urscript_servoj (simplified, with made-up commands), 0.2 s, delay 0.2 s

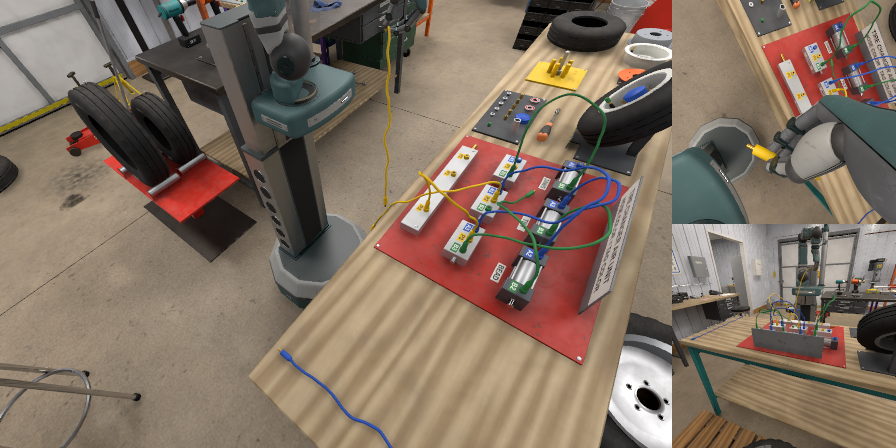R joints -32 -14 118 78 9, 279 158 1278, -58 -24 -78, 72 29 -62, 3, tips 16 34 125, 25 54 126, 8 51 127. Torso joints 738. Base. Camera 737 -576 1570, -45 44 -78, 77 63 -8
servoj([-0.5503, -0.2480, 2.0591, 1.3580, 0.1604])
rq_move(247)
set_thumb([0.016, 0.034, 0.125])
set_index([0.025, 0.054, 0.126])
set_middle([0.008, 0.051, 0.127])
set_torso([0.738])
set_base([0.000, 0.000, 0.0000])

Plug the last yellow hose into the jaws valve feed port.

servoj([-0.5787, -0.2495, 2.0789, 1.3013, 0.1701])
rq_move(255)
set_thumb([0.017, 0.057, 0.117])
set_index([0.022, 0.043, 0.122])
set_middle([0.005, 0.039, 0.121])
